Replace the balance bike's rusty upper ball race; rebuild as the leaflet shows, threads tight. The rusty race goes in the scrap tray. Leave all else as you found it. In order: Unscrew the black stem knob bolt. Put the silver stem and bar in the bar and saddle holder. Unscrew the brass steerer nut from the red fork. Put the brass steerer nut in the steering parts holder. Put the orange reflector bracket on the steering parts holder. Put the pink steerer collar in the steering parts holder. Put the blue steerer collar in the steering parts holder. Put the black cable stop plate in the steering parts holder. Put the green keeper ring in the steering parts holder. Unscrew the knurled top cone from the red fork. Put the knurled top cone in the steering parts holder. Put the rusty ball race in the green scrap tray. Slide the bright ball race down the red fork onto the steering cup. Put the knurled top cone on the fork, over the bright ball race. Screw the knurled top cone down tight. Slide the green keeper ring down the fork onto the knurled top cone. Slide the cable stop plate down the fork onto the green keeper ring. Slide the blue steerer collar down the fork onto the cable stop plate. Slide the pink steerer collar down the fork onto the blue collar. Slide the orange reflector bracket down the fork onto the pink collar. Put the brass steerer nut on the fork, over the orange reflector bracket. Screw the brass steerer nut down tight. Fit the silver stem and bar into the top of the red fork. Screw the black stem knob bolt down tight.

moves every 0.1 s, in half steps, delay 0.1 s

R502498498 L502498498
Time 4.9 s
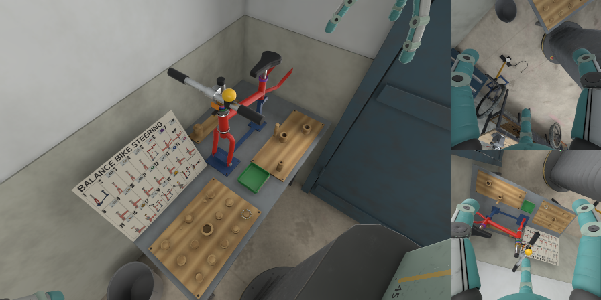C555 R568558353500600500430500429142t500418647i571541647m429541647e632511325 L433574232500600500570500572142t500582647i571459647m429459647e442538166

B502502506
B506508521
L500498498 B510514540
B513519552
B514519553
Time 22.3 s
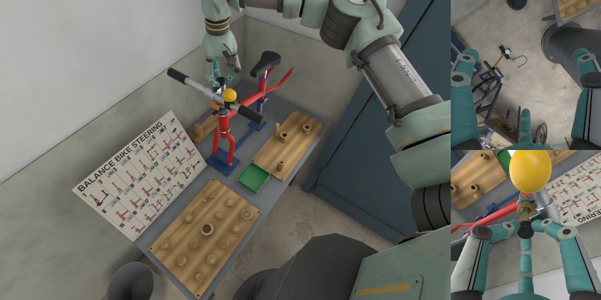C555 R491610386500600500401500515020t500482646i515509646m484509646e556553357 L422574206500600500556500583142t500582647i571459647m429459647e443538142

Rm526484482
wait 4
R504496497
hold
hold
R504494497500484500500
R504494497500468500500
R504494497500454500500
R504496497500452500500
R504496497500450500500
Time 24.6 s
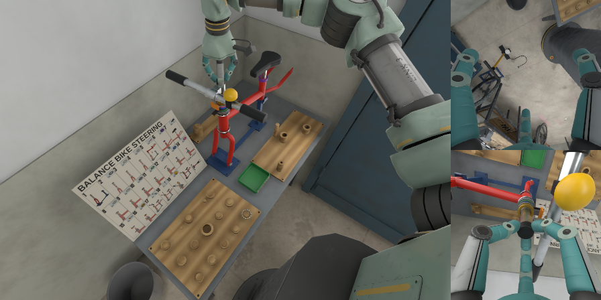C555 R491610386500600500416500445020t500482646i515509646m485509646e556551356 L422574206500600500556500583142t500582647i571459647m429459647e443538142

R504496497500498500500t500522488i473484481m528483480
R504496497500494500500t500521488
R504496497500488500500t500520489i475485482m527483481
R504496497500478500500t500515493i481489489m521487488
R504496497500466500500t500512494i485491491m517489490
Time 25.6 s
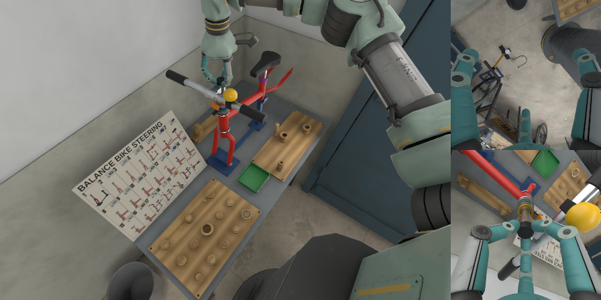C555 R491610386500600500458500409021t500481646i515509646m484509647e556551356 L423574206500600500556500583142t500582647i571459647m429459647e443538142

R502496498500368502500t500511495
R502496498500368502500m516491492
R502496498502368500500
R502496498502368500500
R502496498502368500500
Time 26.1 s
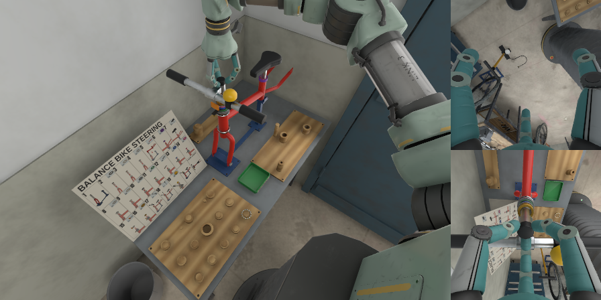C555 R492610386500600500551500414021t500481646i515509646m484509647e556550356 L423574206500600500556500583142t500582647i571459647m429459647e443538142

R502496498500368500500
R502496498500366500500
R502496498500366500500
R504496497500366500500
R504496497500368500500
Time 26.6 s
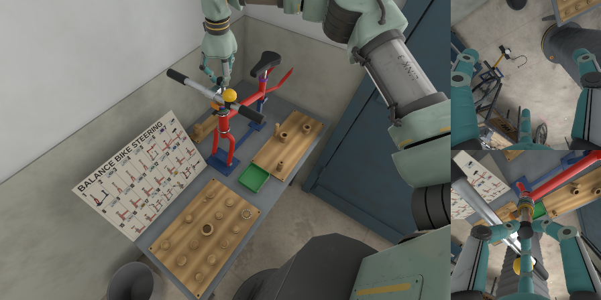C555 R491610386500600500600500496021t500481646i515509646m484509647e556549355 L423574206500600500556500583142t500582647i571459647m429459647e443538142

R504496497500368500500
R504496497500368500500m515491492
R504496497500368500500
R504496497500368500500
R504496497500368502500
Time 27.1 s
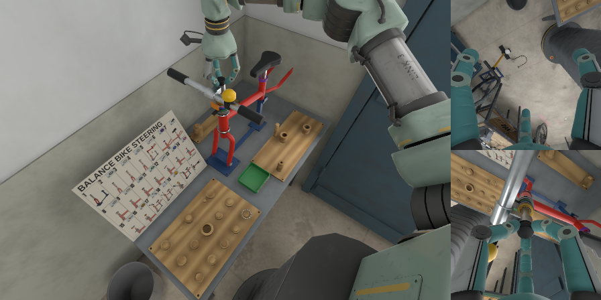C555 R491610386501600500558500581021t500481646i516509646m484509647e555548355 L422574206500600500556500583142t500582647i571459647m429459647e443538142

R504496497500368502500
R504496497500372500500
R504496497500400500500
R504496497500434500500i486492492m516490491
R504496497500468500500i487492493m515491492
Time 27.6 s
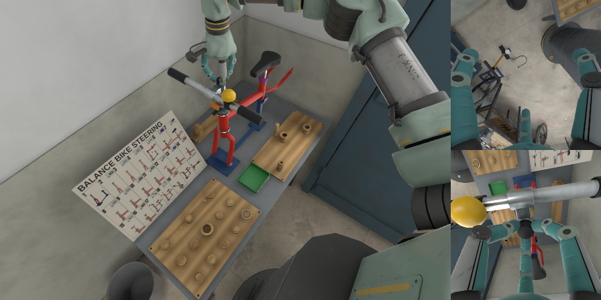C555 R491610386500600500473500596021t500481646i516509646m484509647e555547355 L422574206500600500556500583142t500582647i571459647m429459647e443538142

R504496497500486500500
hold
hold
hold
R504496497500504500500t500505498i493496497m508495497
R504496497500508500500t500499500i499500500m501500500
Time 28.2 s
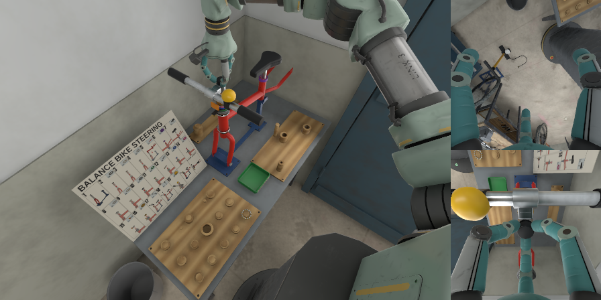C555 R491610386500600500464500593021t500481646i516509646m484509647e555547355 L422574206500600500556500583142t500582647i571459647m429459647e443538142

R504496497500518500500t500498500i501501500m499501500
R504498497500530500500t500497500i502501500m498501500
R504498497500554500500i502501499m497501499
R504498497500578500500
R502498498500604500500
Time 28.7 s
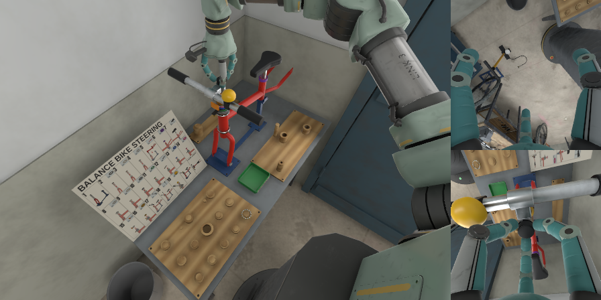C555 R491610386500600500486500599027t500478646i518511646m482511647e555547355 L423574206500600500556500583142t500582647i571459647m429459647e443538142

R502498498500620500500
R502498498500630500500m499500500
R504498497500634500500i501500501
R504498499500634500500
R504498499500634500500e492500497
